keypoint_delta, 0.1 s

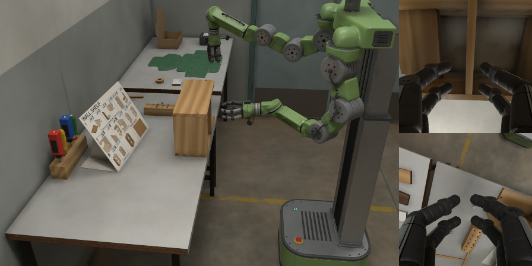R 64 806 2220, 0 100 0, 23 0 -97, 14, tips 19 -15 146, 18 15 147, -18 15 147, -18 -15 146. L 103 940 1846, -99 10 13, -13 0 -99, 40, tips 18 28 147, 18 -28 147, -18 -28 147, -18 28 147. Base. Camera 1087, -1 50 87, 100 2 0

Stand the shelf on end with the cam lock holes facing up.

R500500500499500504501500495t500500501i500501500m500500500r500500500 L480524498499485494499484503t500500500i500500500m500500500r500500500 B500500500
